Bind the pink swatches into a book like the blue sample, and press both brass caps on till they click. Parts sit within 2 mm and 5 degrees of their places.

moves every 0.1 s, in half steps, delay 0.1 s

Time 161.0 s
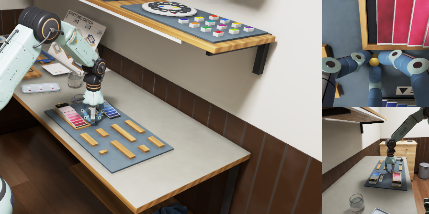C527 R452708609500600500483500599012t500484648i511506647m489506647e418592550

Rt500508496i494497496m506497496
Rt500511494i489494493m511494493
Rt500514493i486492491m514492491
R499502502t500513494i487492492m513492492
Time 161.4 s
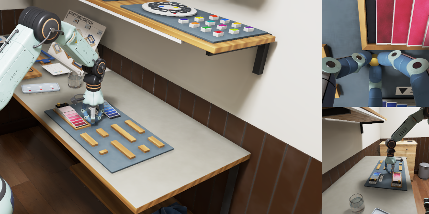C527 R452708610500600500483500599009t500486647i510506646m490506646e418592550

R499488502
R499468502
R496446503
R489436508
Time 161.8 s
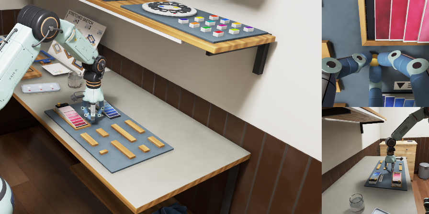C527 R452704610500600500483500598008t500486647i510506646m490506646e417591549

R466456528
R443484546
R432500554
R433502556
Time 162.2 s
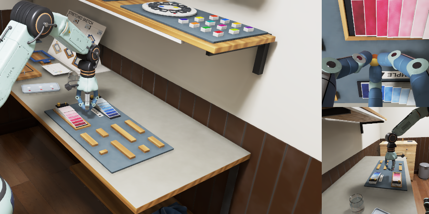C527 R445696615500600500483500598008t500486647i510506646m490506646e412588549

R434500555500498500500
R432500554
R432500554
R435500551
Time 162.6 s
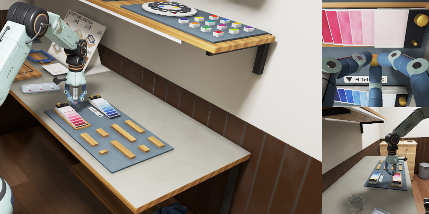C527 R429696629500600500482500598008t500486647i510506646m490506646e407591555

R450504540
R466506528
R484504515
hold
